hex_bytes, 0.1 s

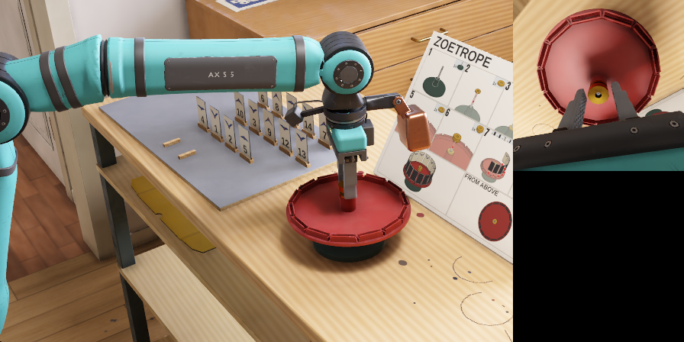R 94 770 1250, 0 100 0, -11 0 99, 39. Camera 888, -4 51 86, 100 8 0

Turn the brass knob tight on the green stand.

80080180081380C56EA42
